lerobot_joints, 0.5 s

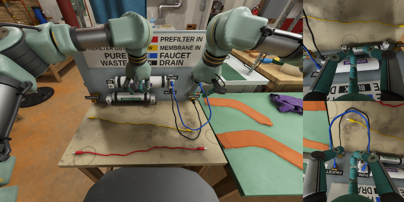R joints 111 41 -87 111 136 -116 39, 487 -183 241, 24 1 -97, 33 94 9, 19, tips 0 -36 147, 7 4 147, -7 4 147. L joints 111 19 -91 97 132 -113 51, 521 49 232, 26 4 -97, -43 90 -8, 19, tips 0 36 147, 8 -4 147, -7 -4 147. Torso joints 284. Base. Head 0 41. Camera 110 -1 527, 75 0 -66, 0 -100 0
{"right_j1.pos": 110.8, "right_j2.pos": 41.2, "right_j3.pos": -87.0, "right_j4.pos": 110.9, "right_j5.pos": 136.5, "right_j6.pos": -115.9, "right_j7.pos": 38.9, "right_grip.pos": 14, "right_thumb_x.pos": 0.0, "right_thumb_y.pos": -35.9, "right_thumb_z.pos": 146.5, "right_index_x.pos": 7.5, "right_index_y.pos": 4.4, "right_index_z.pos": 146.9, "right_middle_x.pos": -7.5, "right_middle_y.pos": 3.9, "right_middle_z.pos": 146.9, "left_j1.pos": 110.6, "left_j2.pos": 19.0, "left_j3.pos": -90.5, "left_j4.pos": 96.9, "left_j5.pos": 132.2, "left_j6.pos": -113.2, "left_j7.pos": 50.8, "left_grip.pos": 13, "left_thumb_x.pos": 0.0, "left_thumb_y.pos": 35.5, "left_thumb_z.pos": 146.7, "left_index_x.pos": 7.7, "left_index_y.pos": -3.6, "left_index_z.pos": 147.1, "left_middle_x.pos": -7.3, "left_middle_y.pos": -4.1, "left_middle_z.pos": 147.0, "t1.pos": 284.3, "forward.pos": 0.0, "left.pos": 0.0, "turn_left.pos": 0.0, "pan.pos": -0.1, "tilt.pos": 41.2}

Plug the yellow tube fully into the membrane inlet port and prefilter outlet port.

{"right_j1.pos": 113.3, "right_j2.pos": 26.7, "right_j3.pos": -98.4, "right_j4.pos": 110.5, "right_j5.pos": 133.4, "right_j6.pos": -109.9, "right_j7.pos": 69.5, "right_grip.pos": 13, "right_thumb_x.pos": 0.0, "right_thumb_y.pos": -36.3, "right_thumb_z.pos": 146.1, "right_index_x.pos": 6.9, "right_index_y.pos": 4.3, "right_index_z.pos": 146.6, "right_middle_x.pos": -7.1, "right_middle_y.pos": 3.5, "right_middle_z.pos": 146.4, "left_j1.pos": 108.4, "left_j2.pos": 33.7, "left_j3.pos": -97.1, "left_j4.pos": 103.2, "left_j5.pos": 129.0, "left_j6.pos": -113.8, "left_j7.pos": 59.0, "left_grip.pos": 13, "left_thumb_x.pos": 0.0, "left_thumb_y.pos": 35.0, "left_thumb_z.pos": 146.3, "left_index_x.pos": 7.3, "left_index_y.pos": -3.6, "left_index_z.pos": 147.0, "left_middle_x.pos": -7.1, "left_middle_y.pos": -4.2, "left_middle_z.pos": 146.8, "t1.pos": 284.3, "forward.pos": -0.1, "left.pos": 0.0, "turn_left.pos": 0.0, "pan.pos": 0.0, "tilt.pos": 41.2}
